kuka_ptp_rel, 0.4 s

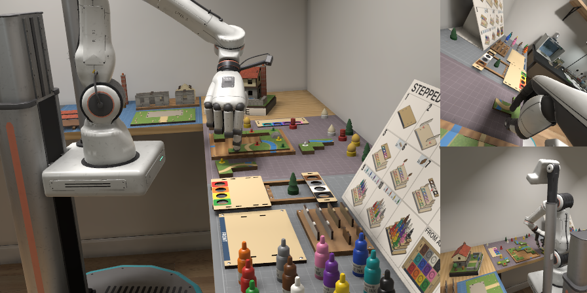R joints -12 -3 130 -61 80 99, 442 -54 66, 0 2 -100, -1 -100 -2, 7, tips 22 46 177, 23 87 178, 8 62 106, -14 57 94, -30 55 85. Torso joints 398. Base. Camera 542 -1332 464, -11 95 -30, 99 10 -5

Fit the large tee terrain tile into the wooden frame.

PTP_REL {A1 5.68, A2 0.06, A3 4.93, A4 -2.31, A5 -15.29, A6 -2.06}
GRIP(6.9)
